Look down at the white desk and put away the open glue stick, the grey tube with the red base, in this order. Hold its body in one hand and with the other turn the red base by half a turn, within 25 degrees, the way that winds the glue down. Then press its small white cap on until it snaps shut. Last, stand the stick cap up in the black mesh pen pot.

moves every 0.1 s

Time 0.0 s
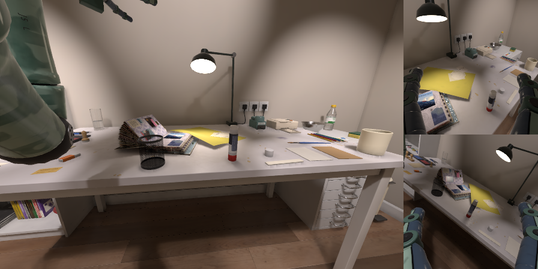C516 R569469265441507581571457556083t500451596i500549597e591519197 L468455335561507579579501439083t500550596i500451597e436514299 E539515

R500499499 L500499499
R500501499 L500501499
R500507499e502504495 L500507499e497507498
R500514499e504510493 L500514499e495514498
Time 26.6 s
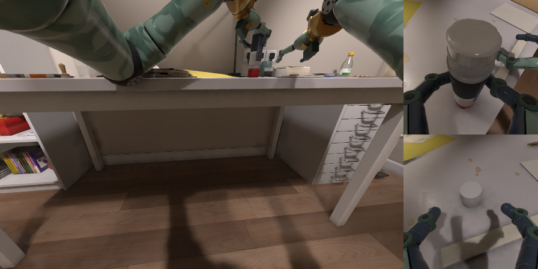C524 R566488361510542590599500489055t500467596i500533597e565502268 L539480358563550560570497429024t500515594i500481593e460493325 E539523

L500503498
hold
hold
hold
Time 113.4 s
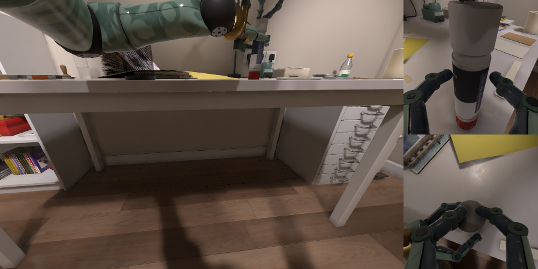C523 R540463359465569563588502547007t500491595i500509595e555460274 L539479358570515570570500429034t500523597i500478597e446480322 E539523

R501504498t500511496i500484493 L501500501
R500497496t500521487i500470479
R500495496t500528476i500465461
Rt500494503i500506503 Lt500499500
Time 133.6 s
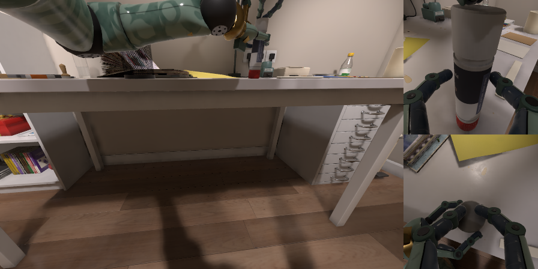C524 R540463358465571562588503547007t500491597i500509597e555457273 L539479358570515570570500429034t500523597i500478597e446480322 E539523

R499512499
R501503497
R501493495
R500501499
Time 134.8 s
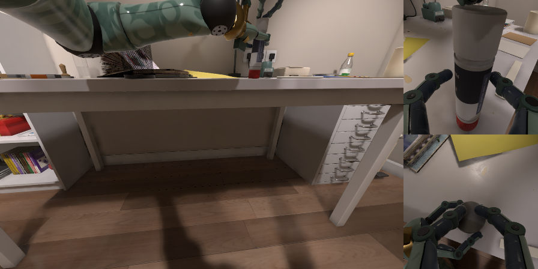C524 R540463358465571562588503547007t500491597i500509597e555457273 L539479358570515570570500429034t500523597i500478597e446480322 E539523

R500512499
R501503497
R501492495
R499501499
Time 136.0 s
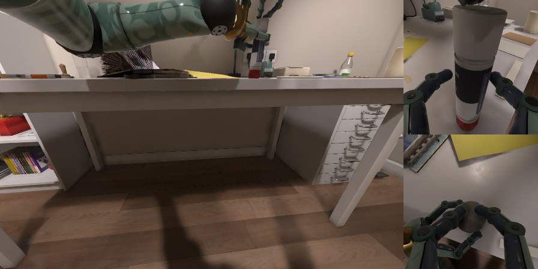C524 R540463358465570562588502547007t500491597i500508597e554457273 L539479358570515570570500429034t500523597i500478597e446480322 E539523

R499512499
R501503497
R501492495
R499501498
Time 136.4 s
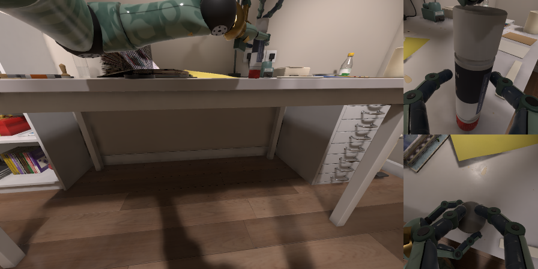C524 R540463358465571562588503547007t500491597i500509597e555457273 L539479358570515570570500429034t500523597i500478597e446480322 E539523

R499514500
R501515500
hold
hold
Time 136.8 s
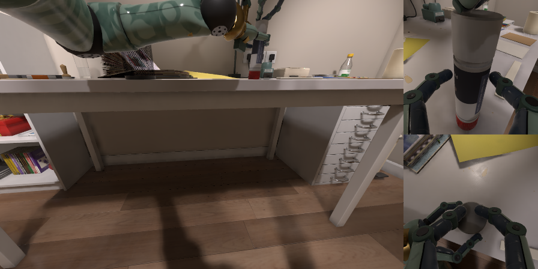C523 R540464359465569563588502547007t500491596i500509596e557460274 L539479358570515570570500429034t500523597i500478597e447480322 E539523

hold
R501501498
R501493496i500501501
R500501498
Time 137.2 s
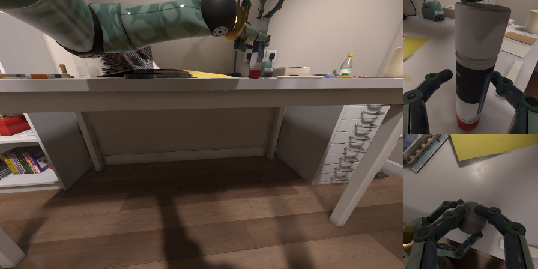C524 R540463358465570562588503547007t500491597i500509597e555458273 L539479358570516569570500429034t500523597i500478597e447480322 E539523

R499511499e505506500
R500502497
R500493496i500500501
R499501499
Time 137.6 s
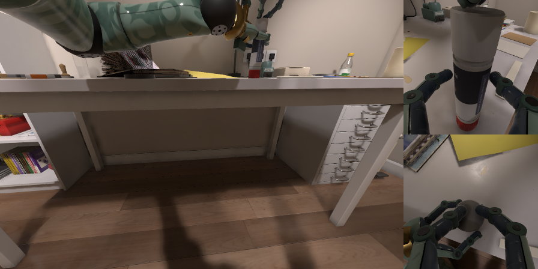C524 R540463358465571562588502547008t500491597i500509597e555457273 L539479358570515570570500429034t500523597i500478597e446480322 E539523

R499512499
R501502497
R501493495
R499502499
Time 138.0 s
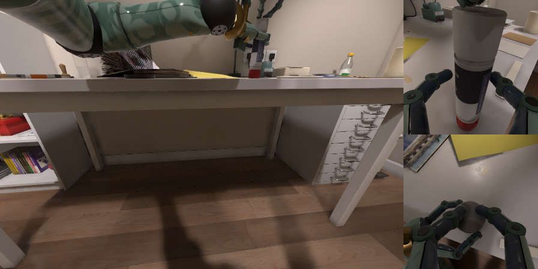C524 R540463358465570562588502547007t500491597i500509597e556457273 L539479358570515570570500429034t500523597i500478597e446480322 E539523

R499512500
R501502497
R502493495
R500501498
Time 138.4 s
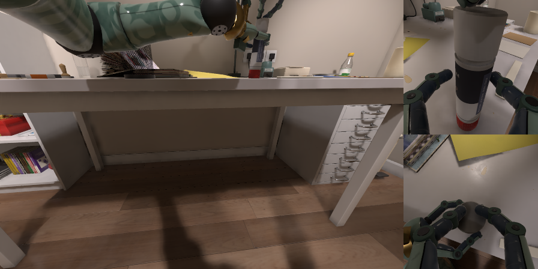C524 R540463358465571562588503547007t500491597i500509597e555457273 L539479358570515570570500429034t500523597i500478597e446480322 E539523

R499512499
R500503497
R501493496
R500501499
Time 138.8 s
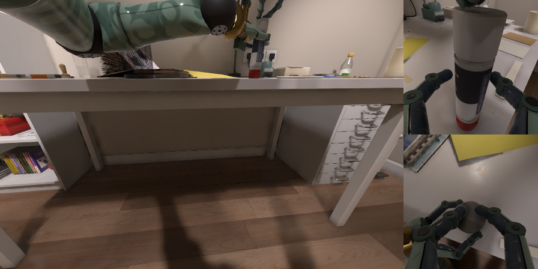C524 R540463358465571562588503547007t500491597i500509597e555457273 L539479358570515570570500429034t500523597i500478597e446480322 E539523

R499512499
R500502497
R501493496
R500501499
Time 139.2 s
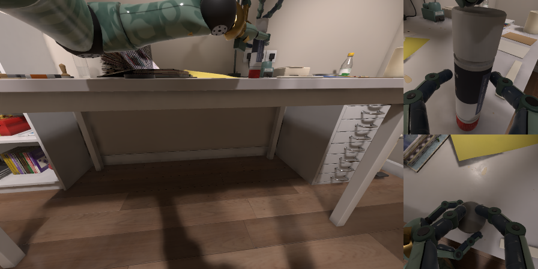C524 R540463358465571562588503547007t500491597i500509597e555457273 L539479358570515570570500429034t500523597i500478597e446480321 E539523

R500512499
R501502497
R501493495
R500501498
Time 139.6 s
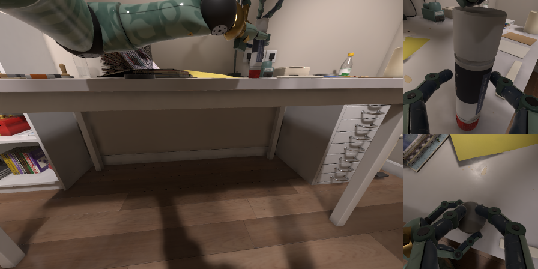C524 R540463358465571562588503547007t500491597i500509597e555457273 L539479358570515570570500429034t500523597i500478597e446480321 E539523

R499512499
R500502497
R501492496
R500501499
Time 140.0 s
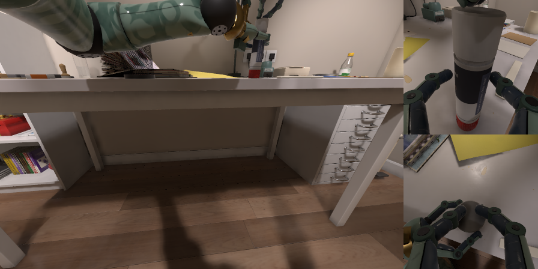C524 R540463358465571562588503547007t500491597i500509597e555457273 L539479358570515570570500429034t500523597i500478597e446480321 E539523

R499512499
R501503497
R501492495
R500501498
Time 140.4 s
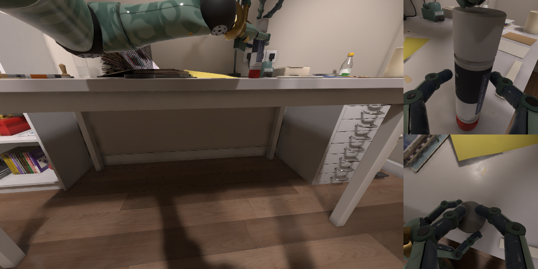C524 R540463358465571562588503547007t500491597i500509597e555457273 L539479358570515570570500429034t500523597i500478597e446480321 E539523

R499512499
R500502497
R501492496
R500501499
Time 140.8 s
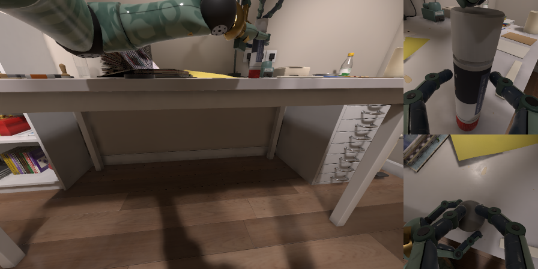C524 R540463358465571562588503547007t500491597i500509597e555457273 L539479358570515570570500429034t500523597i500478597e446480321 E539523

R499512499
R501502497
R501492495
R499501498
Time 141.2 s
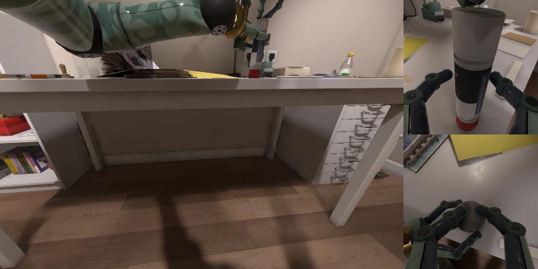C524 R540463358465571562588503547007t500491597i500509597e555457273 L539479358570515570570500429034t500523597i500478597e446480321 E539523

R499512499
R500502497
R501492495
R500501499
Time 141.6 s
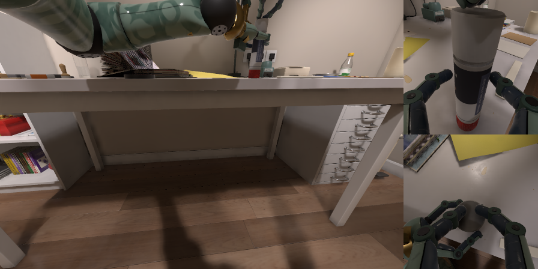C524 R540463358465570562588502547007t500491597i500509597e555458273 L539479358570515570570500429034t500523597i500478597e446480322 E539523

R499514500
R500515500
hold
hold
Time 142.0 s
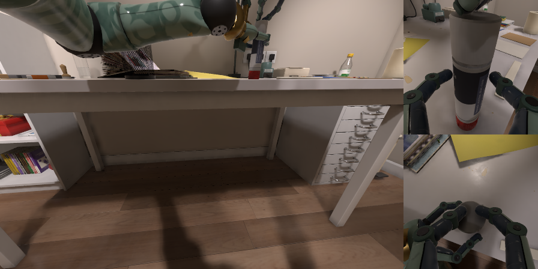C523 R540464359465569563588502547007t500491596i500509596e557460274 L539479358570515570570500429034t500523597i500478597e447480322 E539523

hold
R501500498
R501492496
R499501498
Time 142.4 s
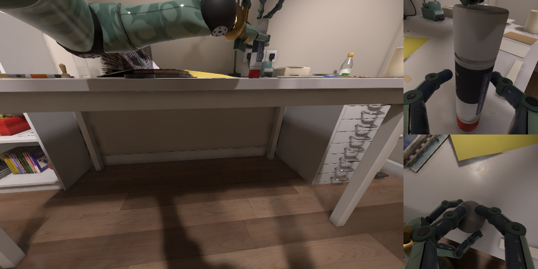C524 R540464359465570562588503547007t500491596i500509596e555458274 L539479358570516570570500429034t500523597i500478597e447480322 E539523

R499511499
R500502497
R500493495
R499501498
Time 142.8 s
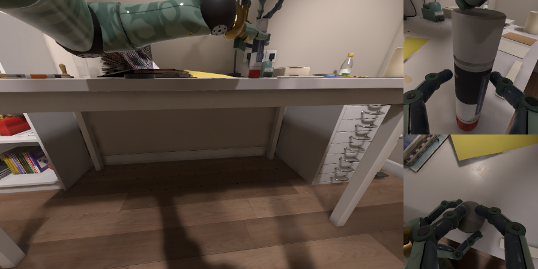C524 R540463358465571562588503547007t500491597i500509597e555458273 L539479358570515570570500429034t500523597i500478597e446480322 E539523

R500512500
R501502498
R501493495
R499501498
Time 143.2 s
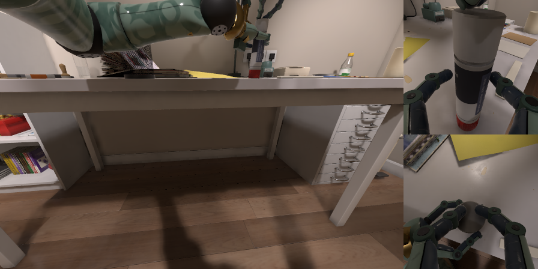C524 R540463358465571562588502547007t500491597i500509597e555458273 L539479358570515570570500429034t500523597i500478597e446480321 E539523

R499512499e505508501
R500502497
R501493495
R500501499
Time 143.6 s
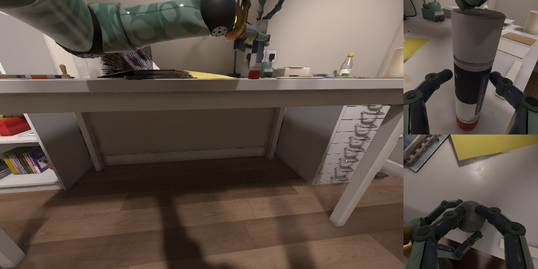C524 R540464358465571562588502547007t500491597i500509597e556458273 L539480358570515570570500429034t500523597i500478597e446480321 E539523

R499512500
R500502497
R501493495
R500501498
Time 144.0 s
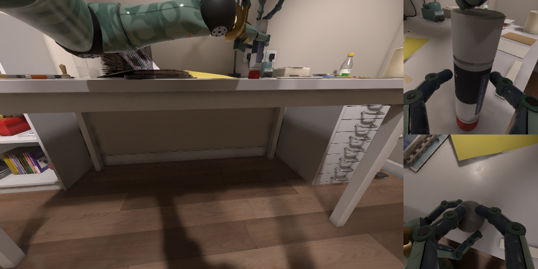C524 R540464358465571562588502547007t500491597i500509597e556458273 L539480358570515570570500429034t500523597i500478597e446480321 E539523

R499512499
R500502497
R501492496
R500501499
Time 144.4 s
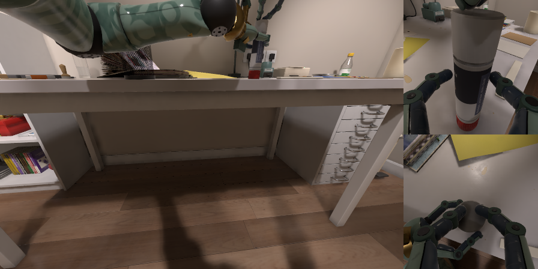C524 R540463358465571562588503547007t500491597i500509597e555458273 L539480358570515570570500429034t500523597i500478597e446480321 E539523

R499512499
R501503497
R501492495
R500501498
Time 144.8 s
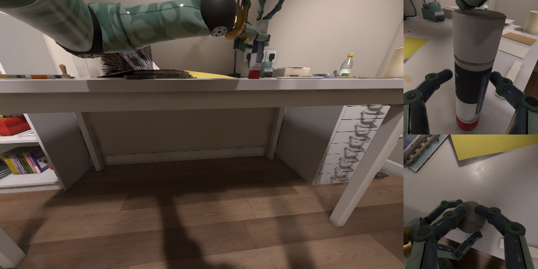C524 R540464358465571562588503547007t500491597i500509597e556458273 L539479358570515570570500429034t500523597i500478597e446480321 E539523

R499512500
R500502498
R501492495
R500501498
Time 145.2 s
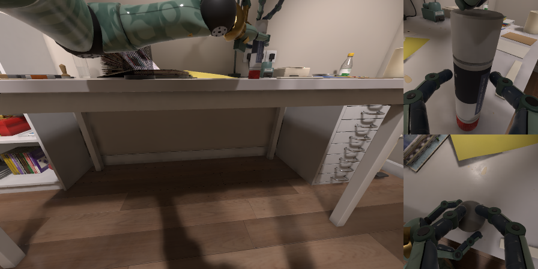C524 R540464358465570562588502547007t500491597i500509597e555458273 L539479358570515570570500429034t500523597i500478597e446480322 E539523

R499512499
R500502497
R501492495
R500501499
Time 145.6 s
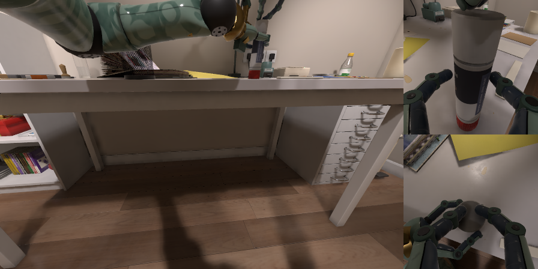C524 R540464358465570562588503547007t500491597i500509597e556459273 L539479358570515570570500429034t500523597i500478597e446480322 E539523

R499512500
R500502497
R501492495
R500501498
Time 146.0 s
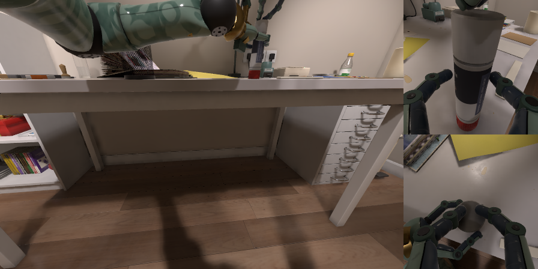C524 R540464358465571562588503547007t500491597i500509597e555458273 L539480358570515570570500429034t500523597i500478597e446480321 E539523

R499514500
R500515500
hold
hold
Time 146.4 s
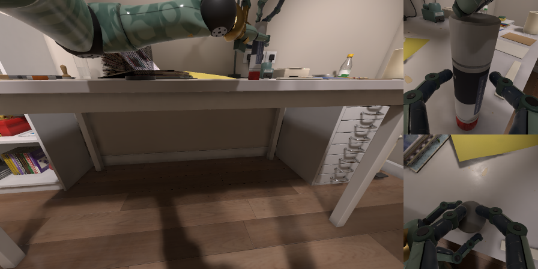C523 R540465359465569563588502547007t500491596i500509596e557461274 L539479358570515570570500429034t500523597i500478597e447480322 E539523

hold
R501500498
R501492496
R499501498
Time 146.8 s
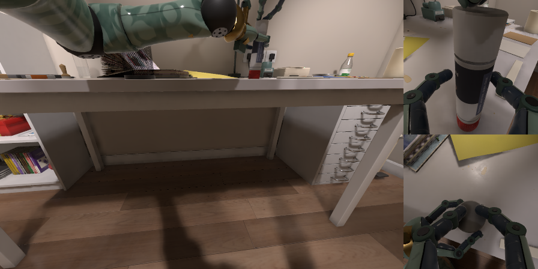C524 R540464358465571562588503547007t500491597i500509597e556459273 L539480358570516569570500429034t500523597i500478597e446480322 E539523

R499511499
R500502497
R501493496
R500501499
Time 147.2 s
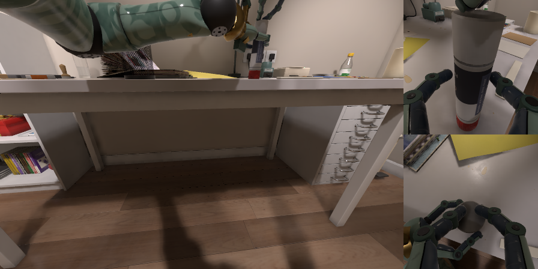C524 R540464358465571562588503547007t500491597i500509597e555459273 L539479358570515570570500429034t500523597i500478597e446480321 E539523

R499512499
R501502497
R501493495
R500501499
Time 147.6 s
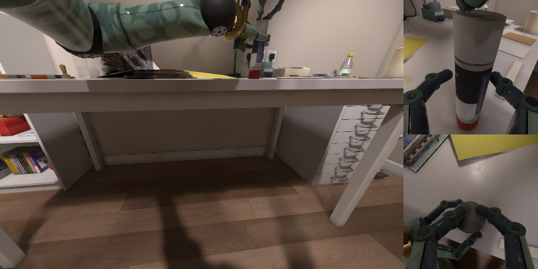C524 R540464358465571562588503547007t500491597i500509597e556459273 L539479358570515570570500429034t500523597i500478597e446480321 E539523

R500512500e505507501
R500502497
R501493495
R500501498
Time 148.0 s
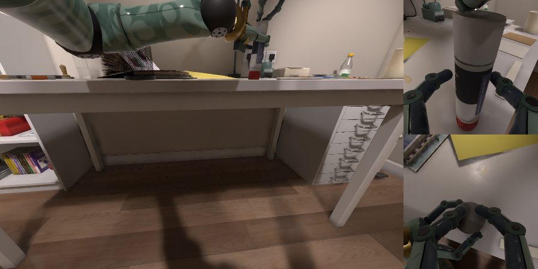C524 R540465358465570562588502547007t500491597i500509597e556459273 L539480358570515570570500429034t500523597i500478597e446480322 E539523

R499514500
R500515500
hold
Ri500500501
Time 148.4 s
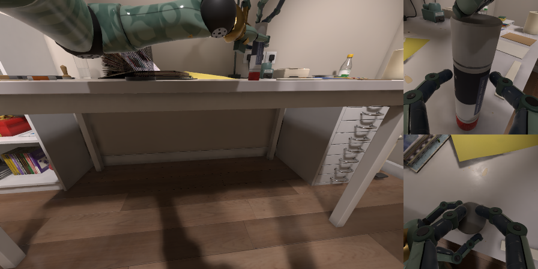C523 R540465359465569563588502547007t500491596i500509596e558461274 L539480358570515570570500429034t500523597i500478597e447480322 E539523

hold
R501511500
R501501498
R501493496
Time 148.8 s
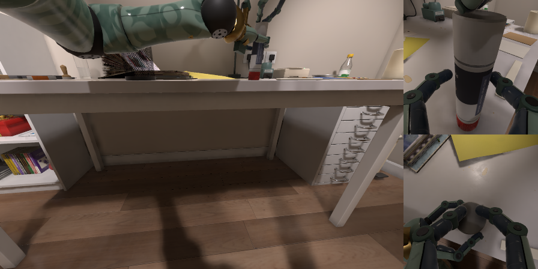C523 R540465359465570562588502547007t500491596i500509596e557460274 L539480358570515570570500429034t500523597i500478597e447480322 E539523

R500502498i500500502
R499511499i500500501
R500502497
R501494496
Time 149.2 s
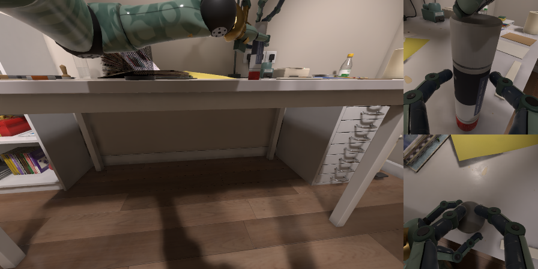C523 R540465359465570563588502547007t500491597i500508596e557460274 L539479358570515570570500429034t500523597i500478597e446480322 E539523

R500502499
R500512500
R500502497i500500499
R501493495
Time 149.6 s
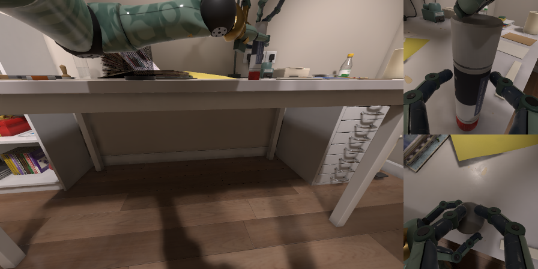C523 R540465358465570562588502547006t500491597i500508596e557460274 L539480358570515570570500429034t500523597i500478597e446480322 E539523

R500502499i500501501
R499512500
R500502497
R501493495
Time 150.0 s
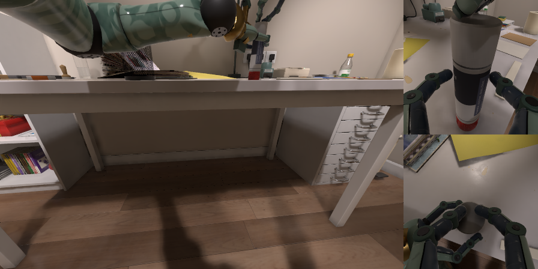C523 R540465359465570563588502547007t500491596i500509596e557460274 L539479358570515570570500429034t500523597i500478597e446480322 E539523

R500502498
R499514500
R500515500
hold
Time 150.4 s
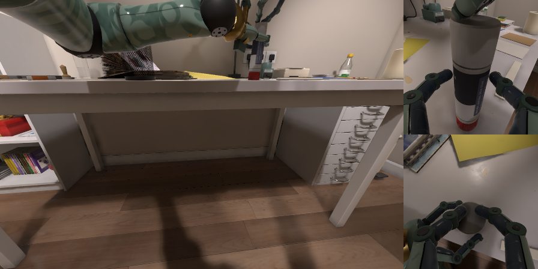C523 R540465359465569563588502547007t500491596i500509596e557462274 L539479358570515570570500429034t500523597i500478597e446480322 E539523

Ri500500501
hold
R501512501
R502501498
